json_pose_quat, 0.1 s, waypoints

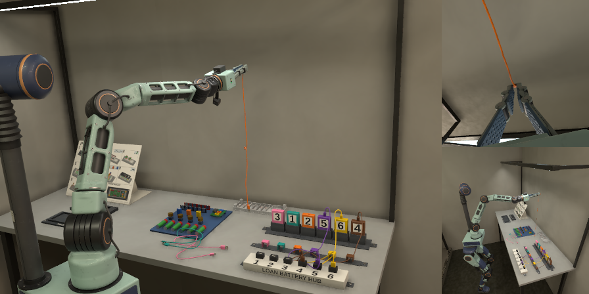R 811 42 1497, 98 8 17, -8 100 1, 9. Base. Camera -566 -1004 1644, 73 63 -26, 64 -77 -6
{"arm": {"position": [0.811, 0.042, 1.497], "rotation": [0.764, -0.025, 0.643, 0.035], "gripper": 0.009}, "base": [0.000, 0.000, 0.000]}

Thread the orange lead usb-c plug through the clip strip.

{"arm": {"position": [0.790, 0.043, 1.490], "rotation": [0.763, -0.024, 0.646, 0.035], "gripper": 0.000}, "base": [0.001, 0.000, 0.000]}
